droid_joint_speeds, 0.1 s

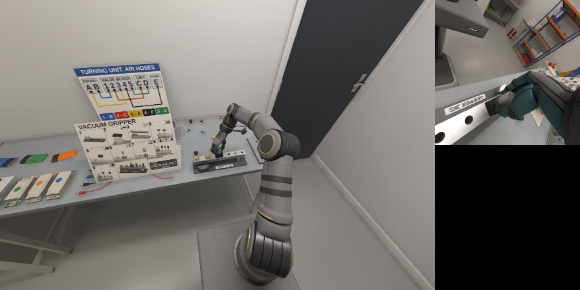R joints 29 48 37 70 7 85 -117, 499 31 957, 0 0 -100, -45 89 0, 21, tips 13 20 104, 18 54 105, 4 54 106. Torso joints 545. Base. Camera 18 142 1518, 68 -15 -72, -21 -98 0

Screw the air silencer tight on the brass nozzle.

[0.27, -0.36, -0.02, 0.59, 0.38, -0.68, 0.52, 0.92, -0.007, -0.014, 0.002, 0.000, 0.000, 0.000, 0.000, 0.000, 0.000, 0.000, 0.000, 0.000, 0.00]
